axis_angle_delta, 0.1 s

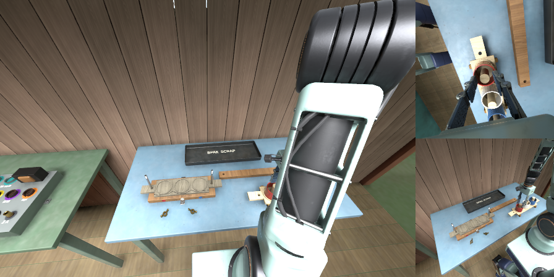R 331 -208 118, 0 0 -100, 100 2 0, 45. Base. Camera 4 128 717, 74 -6 -67, -8 -100 0

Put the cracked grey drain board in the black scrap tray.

position: 0.2 0.6 2.5
base: 0.0 0.0 0.0
